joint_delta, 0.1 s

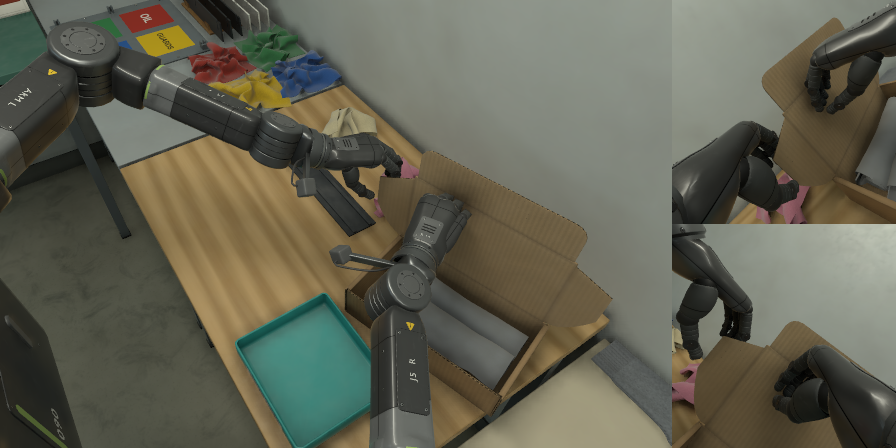R joints 59 18 -69 79 -6 -27 66, 653 47 195, 62 35 -70, 61 35 71, 3, tips 15 37 125, 21 56 126, 4 55 125, -13 57 122, -27 59 110. L joints 93 44 -111 92 24 -27 79, 630 166 180, 40 -15 -90, -85 30 -43, 30, tips 15 -24 124, 21 -69 125, 4 -69 125, -13 -70 122, -28 -71 109. Torso joints 377. Base. Camera 204 -342 841, 36 55 -76, 84 -54 0

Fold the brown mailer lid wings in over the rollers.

R502499498497503502499501t500499500m500501501r500501500l500500500 L502501497504503512493499t500500500i501500501m500500500r500500500l500500500 B500500500
